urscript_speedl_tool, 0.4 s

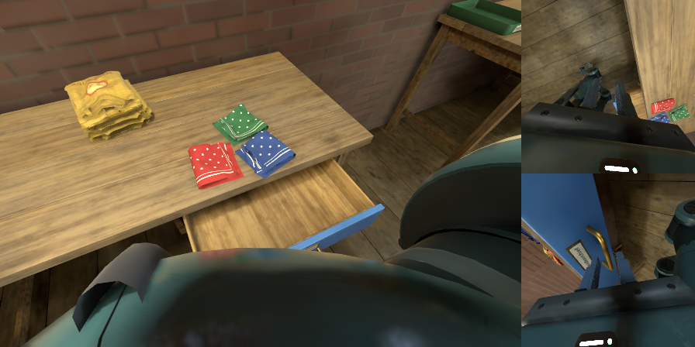R 134 573 152, -67 54 51, 25 81 -53, 30. L -421 212 6, 2 100 9, 14 -9 99, 29. Base. Head -25 52. Camera 1306, 0 79 62, 100 0 0

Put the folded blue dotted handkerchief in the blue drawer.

speedl(in_tool([0.093, -0.056, -0.080, 0.00, 0.00, 0.00]), a=5) # right
rq_move(186) # right
speedl(in_tool([0.000, 0.000, 0.000, 0.00, 0.00, 0.00]), a=5) # left
rq_move(189) # left
set_base([0.000, 0.000, 0.000])
set_head([0.00, 0.00])
